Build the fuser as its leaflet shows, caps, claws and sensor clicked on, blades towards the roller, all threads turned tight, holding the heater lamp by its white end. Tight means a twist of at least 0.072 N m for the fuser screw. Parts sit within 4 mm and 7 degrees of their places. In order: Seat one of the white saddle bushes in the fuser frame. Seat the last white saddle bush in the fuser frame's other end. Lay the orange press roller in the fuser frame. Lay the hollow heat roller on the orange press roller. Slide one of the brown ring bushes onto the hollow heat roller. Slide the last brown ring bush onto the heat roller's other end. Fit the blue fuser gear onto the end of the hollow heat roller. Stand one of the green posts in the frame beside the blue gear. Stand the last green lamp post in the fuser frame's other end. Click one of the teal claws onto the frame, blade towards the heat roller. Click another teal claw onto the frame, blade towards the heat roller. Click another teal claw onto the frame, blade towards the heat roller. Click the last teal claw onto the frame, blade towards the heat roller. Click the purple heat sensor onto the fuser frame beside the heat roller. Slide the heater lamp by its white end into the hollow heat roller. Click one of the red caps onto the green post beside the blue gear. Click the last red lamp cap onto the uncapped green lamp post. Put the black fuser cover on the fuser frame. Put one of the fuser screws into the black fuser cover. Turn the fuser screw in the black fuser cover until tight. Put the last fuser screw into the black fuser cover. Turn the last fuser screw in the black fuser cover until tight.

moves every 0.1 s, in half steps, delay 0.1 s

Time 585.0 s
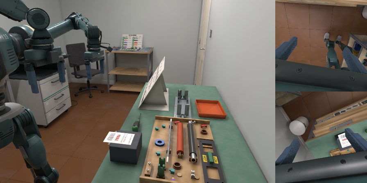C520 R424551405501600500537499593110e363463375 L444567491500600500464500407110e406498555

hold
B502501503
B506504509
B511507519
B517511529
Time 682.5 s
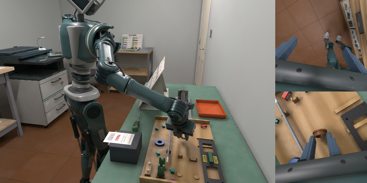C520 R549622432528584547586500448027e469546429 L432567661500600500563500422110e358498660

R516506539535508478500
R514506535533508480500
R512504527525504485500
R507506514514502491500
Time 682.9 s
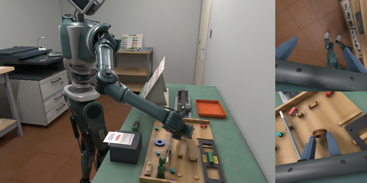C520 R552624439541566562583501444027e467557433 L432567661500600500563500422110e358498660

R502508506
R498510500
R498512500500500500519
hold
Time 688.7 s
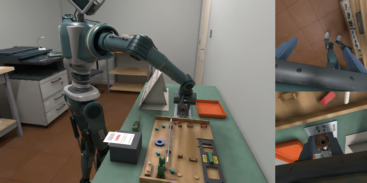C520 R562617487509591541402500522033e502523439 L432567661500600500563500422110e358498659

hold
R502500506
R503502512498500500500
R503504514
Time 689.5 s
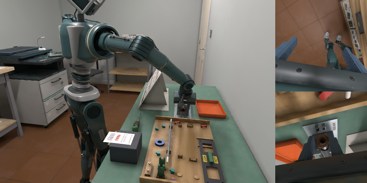C520 R563618490510591540402501522033e503524440 L432567661500600500563500422110e358498660

R500504506518500497500
R500504508526500495500
R500504508530500494500
R502504506526500495500
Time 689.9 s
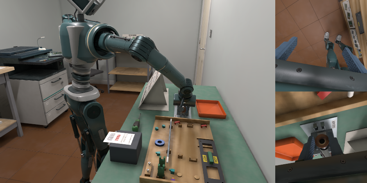C520 R563619491512584552402500522033e503525440 L432567661500600500563500422110e358498660

R502502504518500495500
R502500502510500497500
R500500502
hold
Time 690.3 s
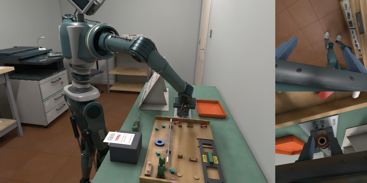C520 R564619492514577562402500522033e504525441 L432567661500600500563500422110e358498660

hold
R502500508
R503498518
R503498518
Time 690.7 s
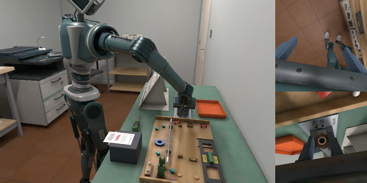C520 R564619493514577562402500522033e504526441 L432567661500600500563500422110e358498660

R503500512
R502500506
hold
hold
R500500502500500500510
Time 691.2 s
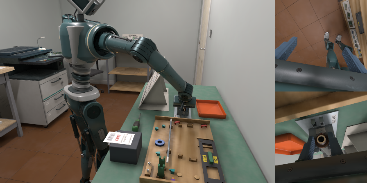C520 R564619495514577562402500522033e505526442 L432567661500600500563500422110e358498660

R500500502500500500508
hold
hold
hold
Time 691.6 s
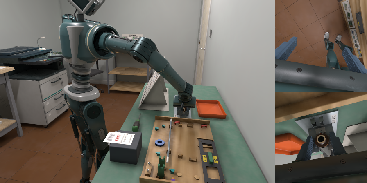C520 R564619495514577562402500522041e505526442 L432567661500600500563500422110e358498660

R500500500
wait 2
R500476496
R498454492500500500513
R497444490500500502500
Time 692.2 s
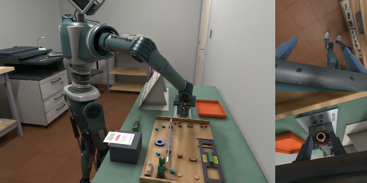C520 R564616495514577562402500522041e504525441 L432567661500600500563500422110e358498660

R496452492498502506500e475492479
R489472483497506516500
R478494469495510526500
R469506456492516537500
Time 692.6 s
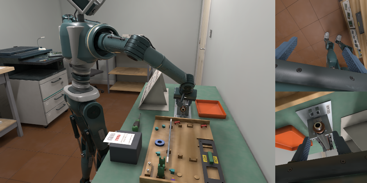C520 R562608492510579560403493525054e499523437 L432567661500600500563500422110e358498659

R467508450490518543500
R471506456490516539500
R476506463492512531500
R476506467491512527500
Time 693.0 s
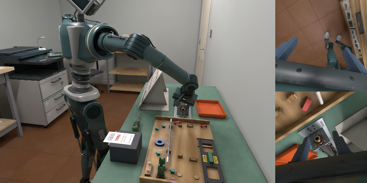C520 R556610483494583555412469537054e498522437 L432567661500600500563500422110e358498659

R476506463488514529500
R467508450480520539500
R456510432473524552500
R447512417465530560500
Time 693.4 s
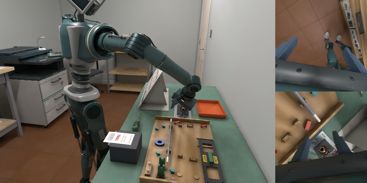C520 R550611473480586547428454552054e499522438 L432567661500600500563500422110e358498659

R443512411459534562500
R445510415457532557500
R452508427459526546500
R463506440464520538500
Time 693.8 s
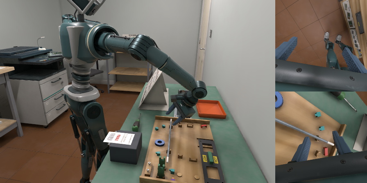C520 R538613456453582531464450579054e503523440 L432567661500600500563500422110e358498659

R469506452472516530500
R478504465479510521500
R482504473483508515500
R487502477485506513500
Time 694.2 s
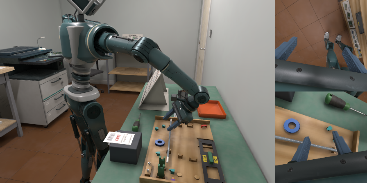C520 R532614446440577522483461590054e506526442 L432567661500600500563500422110e358498659

R487502479485506513500
R487504479485506511500
R485506477485506511500
R484508473483506513500
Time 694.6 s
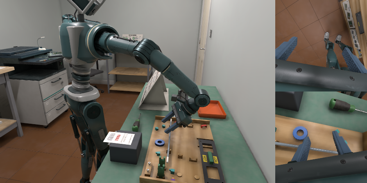C520 R529615442434573517490470595054e507528444 L432567661500600500563500422110e358498659

R482510471479506513500
R478516461471508518500
R473520453465510520500
R476520459469510518500
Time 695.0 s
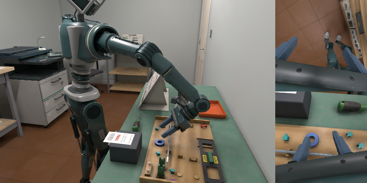C520 R525617435427568508499487599054e509531446 L432567661500600500563500422110e358498659

R480516469477508513500
R489514485486504507500
R496512494
R500508498
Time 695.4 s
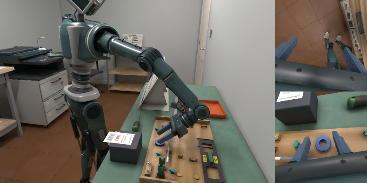C520 R522621429422562502504501600054e512537449 L432567661500600500563500422110e358498659

hold
hold
hold
R502508502e509506512
R502516502
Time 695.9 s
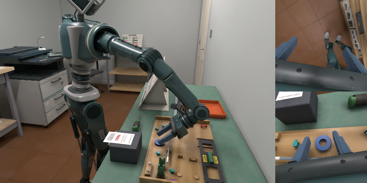C520 R522621429422562502504501600054e512538450 L432567661500600500563500422110e358498659

R502522502
R498522498500500502500
R500514500
hold
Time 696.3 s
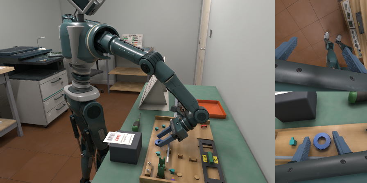C520 R522625429422562502504501600054e514542453 L432567661500600500563500422110e358498660

hold
R500500500500500500460
R500500500500500500460
R500500500500500500460
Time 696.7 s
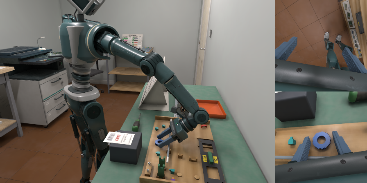C520 R522626429421562502504501600049e514543454 L432567661500600500563500422110e358498660

R500500500500500500460
R500500500500500500490
R500500500500500500490
R500500500500500500490
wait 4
R500490500
R500482500
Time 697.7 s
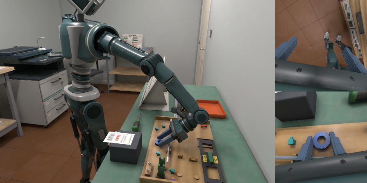C520 R522626429421562502504501600040e514543454 L432567661500600500563500422110e358498660

R500484500
R502488502502500500500
R509480512508496494500
R515472521515492489500
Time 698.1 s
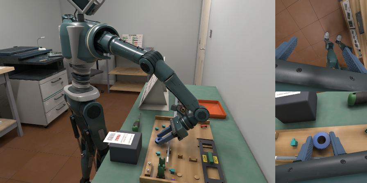C520 R522623429421562503504500600040e514540452 L432567661500600500563500422110e358498660

R515476525517492487500
R515486525517494489500
R517492525517492489500
R518494529519490487500
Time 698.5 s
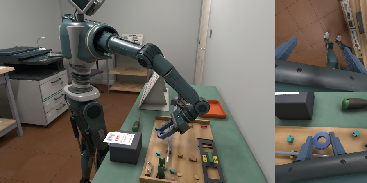C520 R525618434427568506498489599040e511532447 L431567661500600500563500422110e358498660

R518494529519490485500
R518494527519490485500
R517496525517490487500
R517496525515490487500
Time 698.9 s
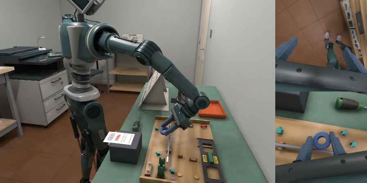C520 R529617440433574510489477597040e508529445 L431567661500600500563500422110e358498660

R517498525515490487500
R518498527515490485500
R518498527515490485500
R518498529515488483500
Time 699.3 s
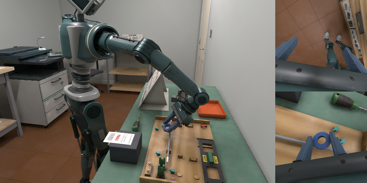C520 R533617445440579514479468592040e507527443 L432567661500600500563500422110e358498660

R522498535519484481500
R526496537519482479500
R524496535517484479500
R522498533517484479500
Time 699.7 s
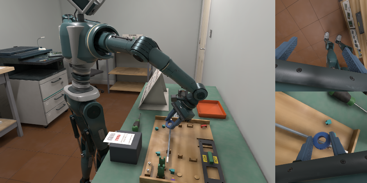C520 R537616452449584517464461585040e505525442 L432567661500600500563500422110e358498660

R528496542520478473500
R541494558526470462500
R554492577529460450500
R561490587529454442500e485498487
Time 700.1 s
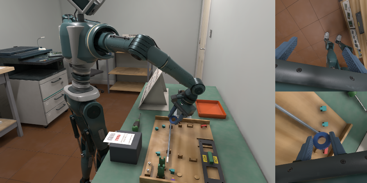C520 R544615461464590523443459571040e503523440 L432567661500600500563500422110e358498660

R561488589525454441500
R557490581521456445500
R546490566515464453500
R537492554510470461500
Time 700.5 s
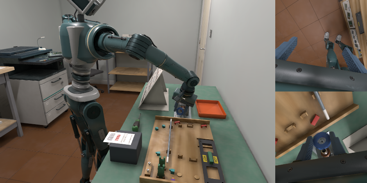C520 R556613479493594532411479540040e500522438 L431567661500600500563500422110e358498659

R526498539506480472500
R518508527505486482500
R509522512501492490500
R504532504
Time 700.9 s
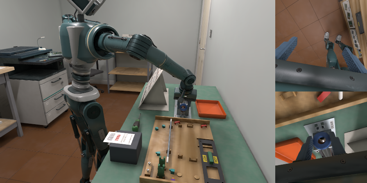C520 R562613488507593537403498523040e501523439 L432567661500600500563500422110e358498659

R500524500
hold
R500500498
hold
